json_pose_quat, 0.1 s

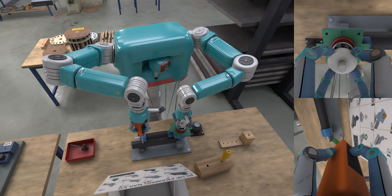R 443 -167 385, 0 -1 -100, 52 -86 1, 35, tips 0 -24 122, 24 0 122, 0 25 122, -24 0 122. L 386 58 241, -1 1 -100, 63 -78 -1, 46, tips 0 29 123, 30 0 123, 0 -31 122, -29 0 123. Base. Camera 822 -202 962, -67 13 -73, 23 97 -5
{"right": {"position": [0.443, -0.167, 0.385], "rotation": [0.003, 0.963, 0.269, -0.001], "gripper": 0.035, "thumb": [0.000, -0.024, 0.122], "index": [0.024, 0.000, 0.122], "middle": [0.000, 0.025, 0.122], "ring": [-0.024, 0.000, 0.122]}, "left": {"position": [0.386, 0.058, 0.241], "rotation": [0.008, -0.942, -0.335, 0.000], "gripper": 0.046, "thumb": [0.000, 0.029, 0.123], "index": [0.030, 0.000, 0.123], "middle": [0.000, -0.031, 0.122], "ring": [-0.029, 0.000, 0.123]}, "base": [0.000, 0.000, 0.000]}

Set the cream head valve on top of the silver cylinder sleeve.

{"right": {"position": [0.443, -0.167, 0.387], "gripper": 0.020, "thumb": [0.000, 0.008, 0.101], "index": [-0.019, -0.004, 0.088], "middle": [0.001, -0.016, 0.090], "ring": [0.018, -0.004, 0.089]}, "left": {"position": [0.386, 0.057, 0.228], "rotation": [0.006, -0.942, -0.335, 0.000], "gripper": 0.032, "thumb": [0.000, 0.018, 0.119], "index": [0.014, 0.000, 0.117], "middle": [0.000, -0.015, 0.117], "ring": [-0.014, 0.000, 0.117]}}
